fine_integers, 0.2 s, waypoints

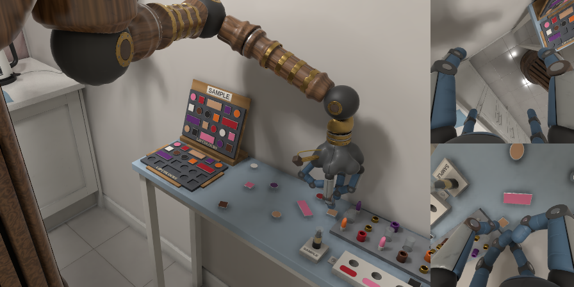R 499 -618 58, -1 -11 -99, 100 -9 0, 25, tips 0 -22 179, 34 0 132, 0 22 179, 17 0 149. L 642 257 329, 0 0 -100, 0 -100 0, 195, tips 0 110 179, 110 0 179, 0 -110 179, -110 0 179. Base. Camera -353 -693 709, 76 39 -52, 46 -89 0
49884,-61818,5783,22665,20645,-1189,2473,0,-2186,17896,3428,16,13210,-1,2246,17899,1724,5,14916,64207,25657,32866,31403,0,-33,19540,0,10978,17881,10986,0,17877,1,-10985,17877,-10985,0,17878,0,0,0

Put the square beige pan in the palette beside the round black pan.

49844,-61972,5484,22781,20551,-1204,2460,0,-2195,17896,3467,22,13223,-1,2186,17898,1714,4,14934,64201,25645,32873,31411,9,-30,19540,0,10978,17881,10986,0,17877,1,-10986,17877,-10985,0,17878,-1,10,4
